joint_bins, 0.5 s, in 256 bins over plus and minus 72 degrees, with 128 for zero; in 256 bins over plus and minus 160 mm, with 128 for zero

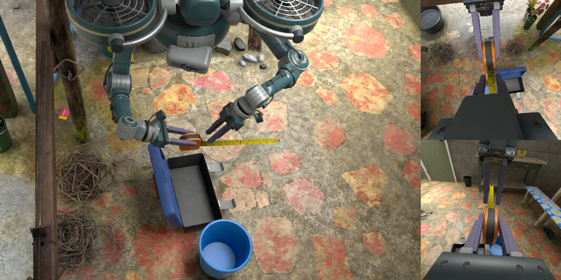R joints 25 12 -4 86 79 -95 110, 360 -35 954, 1 91 -41, 100 -1 0, 30. L joints 70 35 -70 96 91 -74 -34, 360 30 961, 0 -50 -87, -100 0 0, 23. Torso joints 575. Camera 1082 -290 2140, -50 22 -84, 20 97 14

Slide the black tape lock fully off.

128 128 128 128 128 128 128 0 126 122 125 125 123 131 130 73 128
